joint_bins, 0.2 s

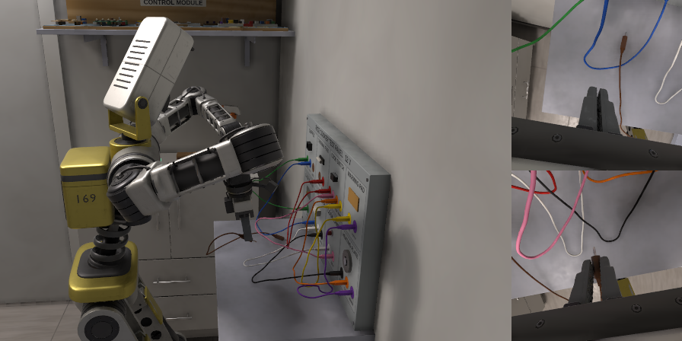R joints 120 29 -115 130 -85 68 -77, 329 -88 124, 16 -2 -99, -12 -99 0, 11. L joints 114 47 -110 128 89 -74 72, 379 147 141, 23 -3 -97, -14 -99 0, 3. Torso joints 420. Base. Camera 93 -1163 685, 22 92 -32, 97 -23 1

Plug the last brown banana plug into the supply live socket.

127 128 128 128 127 128 128 0 116 102 127 107 115 138 132 15 129 128 128 128
